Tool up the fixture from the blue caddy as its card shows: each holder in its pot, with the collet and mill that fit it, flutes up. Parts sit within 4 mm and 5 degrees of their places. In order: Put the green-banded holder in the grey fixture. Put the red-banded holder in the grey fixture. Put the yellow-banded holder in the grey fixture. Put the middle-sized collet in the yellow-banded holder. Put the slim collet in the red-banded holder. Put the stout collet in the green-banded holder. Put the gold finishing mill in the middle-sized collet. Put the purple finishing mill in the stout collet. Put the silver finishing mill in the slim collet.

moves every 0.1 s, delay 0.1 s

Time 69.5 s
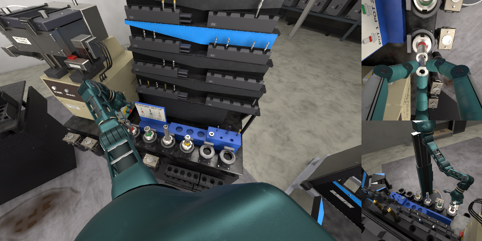C552 R416643370500600500433500426016t500485652i514508652m485508652e443599306 E465552

R500507500
R500506500
R500505500
R500503500
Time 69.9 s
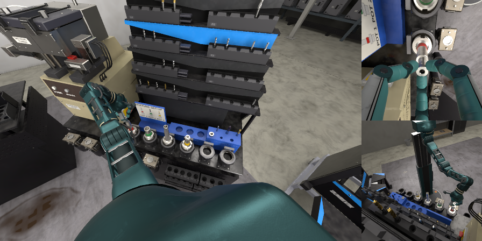C552 R417646370500600500433500426016t500485652i514508652m485508652e444600305 E465552

hold
hold
R500505500i488494494
R500510500
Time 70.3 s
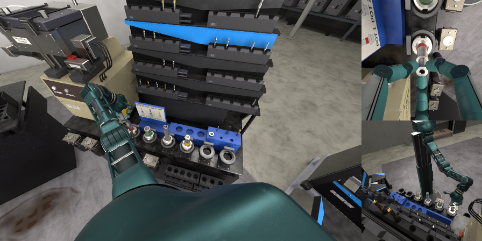C552 R416647370500600500433500426016t500485652i514508652m485508652e444600305 E465552

R500514500
R500514500
R500512500
R500509500t500507497i491495496m510494495
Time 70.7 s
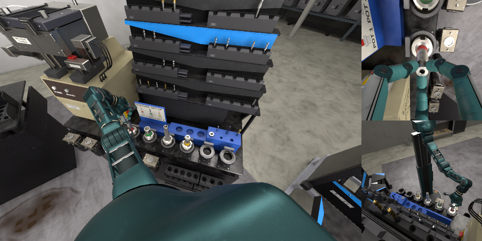C552 R417652370500600500433500426016t500485652i514508652m485508652e444601305 E465552

Rt500502499i497498499m504498499
Rt500499500i501500500m499500500
Rt500499500i501501500m499501500
Rt500498500i501501500m498501500
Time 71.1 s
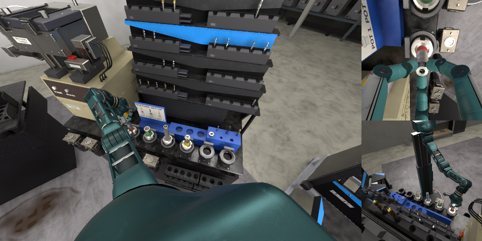C552 R416653370500600500433500426019t500483653i516509653m484509653e444601305 E465552

Rt500498500i502501500m498501500
Rt500494500i505503500m495503500
Rt500494500i506504500m495503500
Ri504503500m497502500
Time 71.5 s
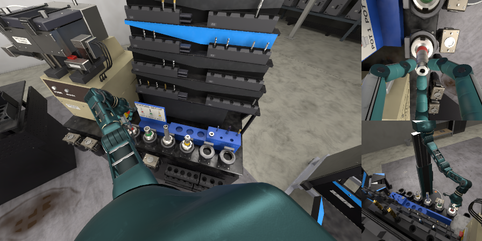C552 R416653370500600500433500426026t500479653i519511653m481511653e444601305 E465552

Ri501501500
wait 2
R500495500
R500489500
R504480500
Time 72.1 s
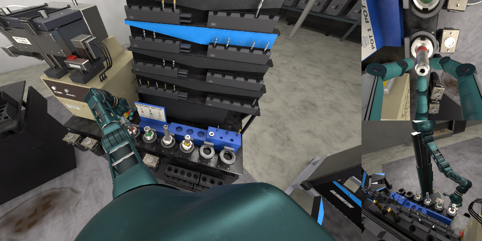C552 R417653370500600500433500426032t500476653i521512653m479512653e444601305 E465552

R510475499501501500500t500498500i502501500m498501500
R524473499502502501500t500494500i505503500m495503500
R539475497504503503500
R551480496507504503500
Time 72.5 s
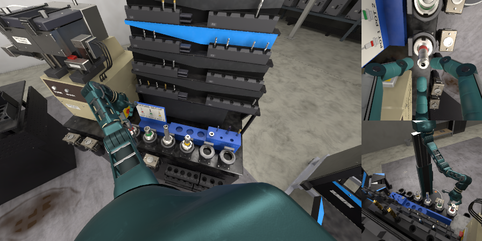C552 R421642370500600502432501427035t500474653i522513653m477513653e446604305 E465552

R557485496508504503500
R559490497509505503500
R559495497509506502500
R558500497509507501500
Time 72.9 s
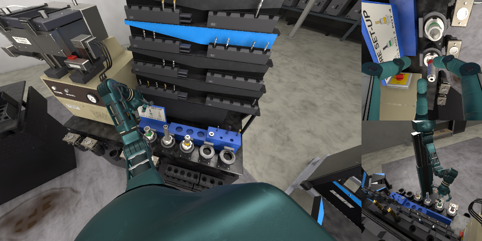C552 R443635369495599514427506432043t500470653i526515653m474515653e458618302 E465552

R558503498509507501500
R559506498509507500500
R559507497509508500500
R558507496508508499500
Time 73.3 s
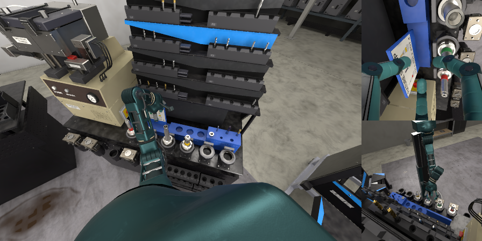C552 R467635368495596527421513440043t500470653i526515653m474515653e472628297 E465552

R558506495506509498500
R558504493503509498500
R558503492500509498500
R557503492497509498500
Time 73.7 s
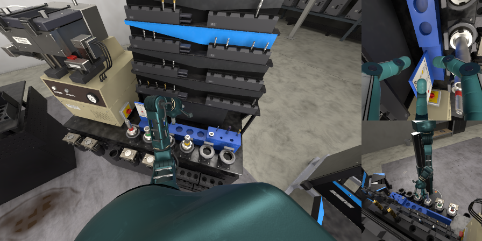C552 R495637366501593536414519453043t500470653i526515653m474515653e486635292 E465552

R557504492494509498500
R557507492491509499500
R557510492490508500500
R556514493490508501500
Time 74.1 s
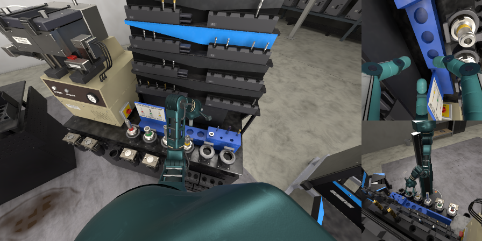C552 R516639362506596528409517461043t500470653i526515653m474515653e494634293 E465552

R554518493491507501500
R549521494491506502500
R542523495491506502500
R530522497491504503500
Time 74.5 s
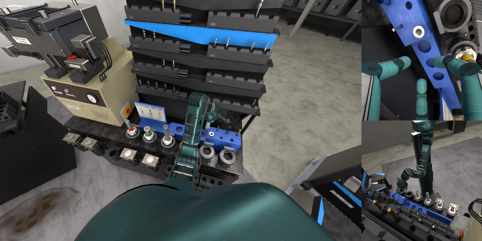C552 R538646359505599514405509469043t500470653i526515653m474515653e505631295 E465552

R519521499492503503500
R509516500494502503500
R503511500496501502500
hold
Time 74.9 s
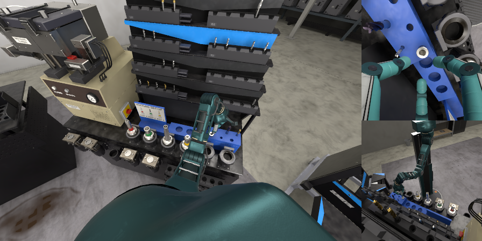C552 R547654358501600502404501473043t500470653i526515653m474515653e510628297 E465552

R500502500
hold
hold
R500506500
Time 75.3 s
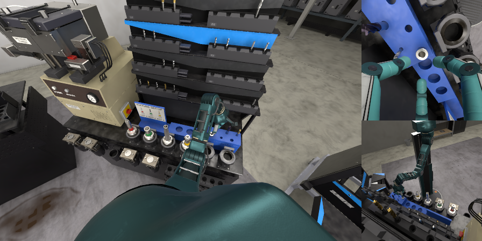C552 R547655358500600501404500473043t500470653i526515653m474515653e510628298 E465552

R500513501
R500524500499500500500
R499532500t500501500i499500500m501499500
R499533500t500505498i495497498m506497498
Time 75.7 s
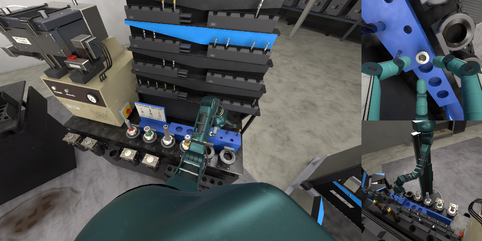C552 R547663358500600500404500473043t500470653i526515653m474515653e510630296 E465552

R500527500t500503500i498499500m503498500
R500519500t500505500i496498500m505497500
R500513500i497498501
R500506500t500505500i496498500m504497500
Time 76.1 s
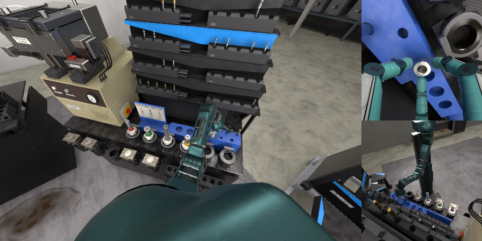C552 R547671358500600500404500473034t500475652i523513652m478512653e509631294 E465552

Rt500505500i496498500m505497500
Rt500505500i496497500m501500500
Rt500501499i498499499m502499499
Rt500504498i494496497m507496497
Rt500507497i491495495m511494495
R500500500t500507497
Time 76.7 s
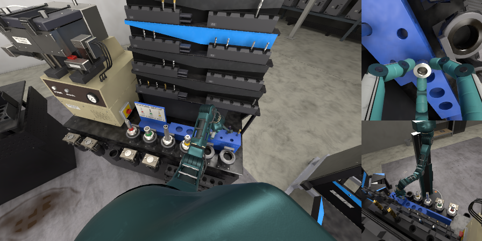C552 R547672358500600500404500473028t500478652i520511653m481511653e509631293 E465552

R500495500
R500489500
R499480500
R497472500500499500500
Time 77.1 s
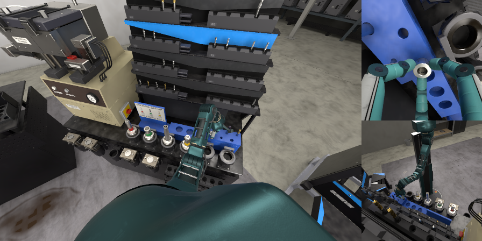C552 R547670358500600500404500473027t500479652i519511652m481511653e509631294 E465552

R486466502500497500500t500507497i490495496m511494495
R473465503500495500500t500508497i489494495m512493494
R460467504500493500500t500509496i488493494m513493493
R452471505500492500500
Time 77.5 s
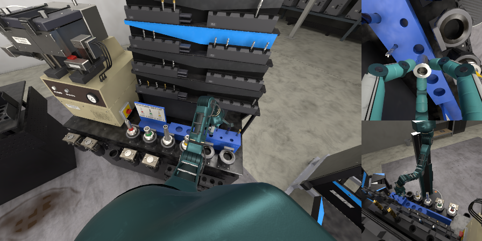C552 R540655359500600500405501468026t500479652i519511652m482511652e505629298 E465552

R447475506499490500500
R445478506499489500500m512493494
R444482506499489501500
R444484506500489501500
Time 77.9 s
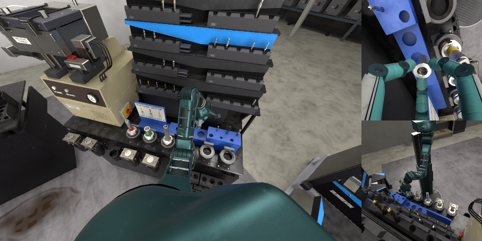C552 R521646361501600500410501457026t500480652i519511652m482510652e498628301 E465552

R444486506500488500500
R443487505500488500500
R442488504500488501500
R442488504500488501500
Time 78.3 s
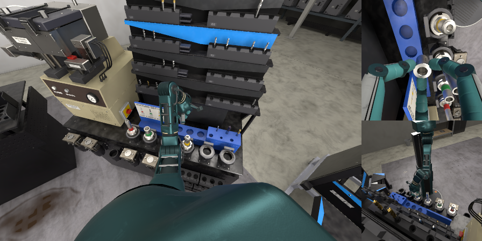C552 R498639364501600500418501442026t500480652i519511652m482511652e486625303 E465552

R442491501499488501500
R441493500500489500500
R442500497500490500500
R443506495500490501500
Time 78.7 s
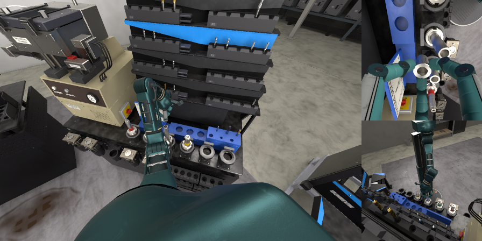C552 R473635364501600500429500429026t500480652i519511652m482511652e474622304 E465552

R449514494500492501500
R457519494500494500500
R469522495500496500500
R481520496500497501500
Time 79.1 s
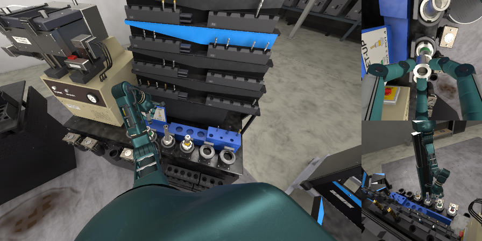C552 R452640363501600500438500422026t500480652i519511652m482511652e464622301 E465552

R491515498500498501500
R497511499
R499506500
hold
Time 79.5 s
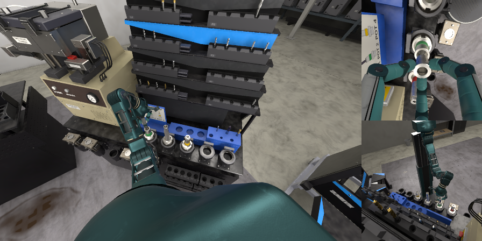C552 R447646361500600500440500420026t500480652i519511652m482511652e462624298 E465552

hold
hold
R500504500
R501508500
R501510499
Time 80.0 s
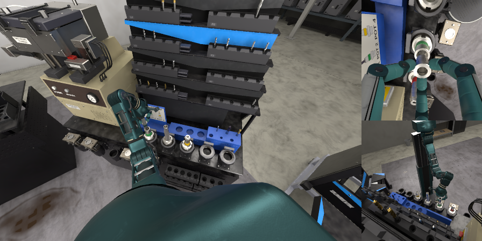C552 R446647362500600500440500420026t500480652i519511652m482511652e462624298 E465552

R500510500
R500509500
R500507500
R500508499
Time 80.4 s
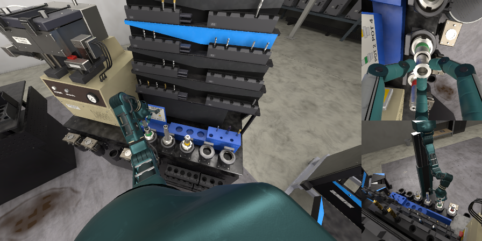C552 R446651361500600500440500420026t500480652i519511652m482511652e463625296 E465552

R500511500
R500515500
R500516500
R500514500
